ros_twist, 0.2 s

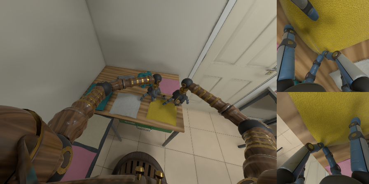R 692 -261 812, 0 0 -100, 97 24 0, 1, tips 0 -9 180, 124 0 174, 0 11 179, -121 0 175. L 707 -28 810, 0 0 -100, -97 -24 0, 0, tips 0 9 180, 126 0 173, 0 -10 179, -120 0 174. Base. Head 11 49. Camera 116 12 1593, 64 12 -76, 18 -98 0

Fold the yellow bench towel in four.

right_twist: {linear: {x: -0.016, y: 0.000, z: 0.040}, angular: {x: 0.00, y: 0.00, z: 0.00}}
right_gripper: {position: 0.000}
right_thumb: {thumb_x: 0.000, thumb_y: 0.000, thumb_z: 0.000}
right_index: {index_x: 0.000, index_y: 0.000, index_z: 0.000}
right_middle: {middle_x: 0.000, middle_y: 0.000, middle_z: 0.000}
right_ring: {ring_x: 0.012, ring_y: 0.000, ring_z: 0.006}
left_twist: {linear: {x: -0.017, y: 0.002, z: 0.039}, angular: {x: 0.00, y: 0.00, z: 0.00}}
left_gripper: {position: 0.000}
left_thumb: {thumb_x: 0.000, thumb_y: 0.000, thumb_z: 0.000}
left_index: {index_x: -0.005, index_y: 0.000, index_z: 0.004}
left_middle: {middle_x: 0.000, middle_y: 0.000, middle_z: 0.000}
left_ring: {ring_x: 0.005, ring_y: 0.000, ring_z: 0.004}
cmd_vel: {linear: {x: 0.000, y: 0.000}, angular: {z: 0.00}}
head: {pan: 0.00, tilt: 0.00}
